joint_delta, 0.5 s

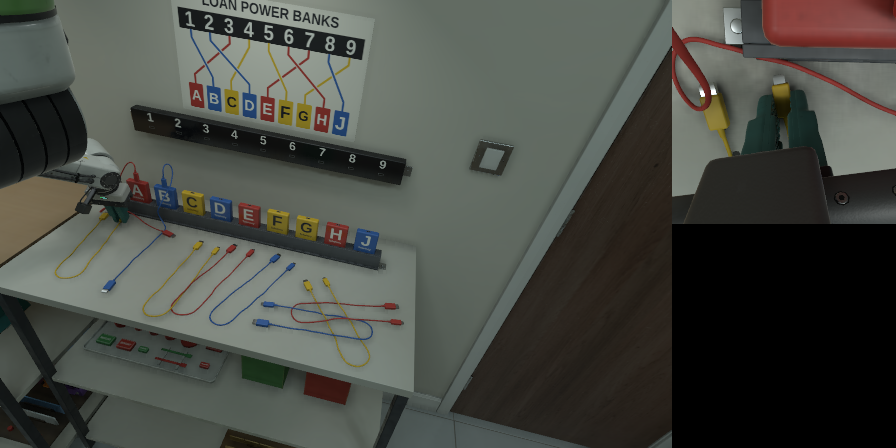R joints -78 75 123 90 120 46 138, 788 337 876, 25 6 -97, 22 -98 0, 12. Torso joints 581. Base. Camera 53 -379 1549, 81 10 -58, 21 -97 13

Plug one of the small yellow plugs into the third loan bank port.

R382527465600390472531488 B500500500
